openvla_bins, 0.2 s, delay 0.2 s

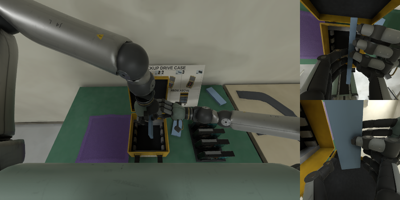R 20 52 540, -98 -7 19, -12 -56 -82, 67, tips 0 -43 145, 23 42 146, 0 41 147, -23 41 146. L -1 83 493, 10 57 82, 99 -6 -8, 8, tips 0 14 144, 23 -12 146, 0 -11 146, -23 -11 146. Base. Head 0 55. Camera 1505, 0 -57 -82

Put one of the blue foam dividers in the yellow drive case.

151 142 120 131 129 107 134 128 128 128 128 128 128 128 128 128 128 128 128 128 129 128 129 122 120 0 128 128 128 128 128 128 128 128 128 128 128 128 128 128 128 128 128
